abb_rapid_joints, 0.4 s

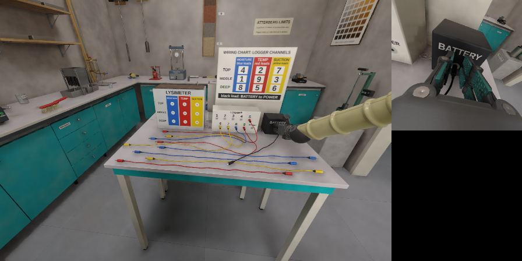R joints 137 31 11 97 0 28 147, 982 -404 916, 94 -3 -34, -3 -100 1, 23. Torso joints 442. Base. Camera 141 9 1319, 88 9 -47, 10 -99 0
MoveAbsJ [137.4,31.3,10.7,97.2,-0.1,27.6,147.1], vmax, fine, tool0;
g_MoveTo 22.8;
Set_torso [441.8];
Set_base [0.0,0.0,0.0];

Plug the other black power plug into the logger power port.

MoveAbsJ [141.1,34.7,11.3,100.4,-3.1,25.7,145.9], vmax, fine, tool0;
Set_base [-0.1,0.0,0.0];
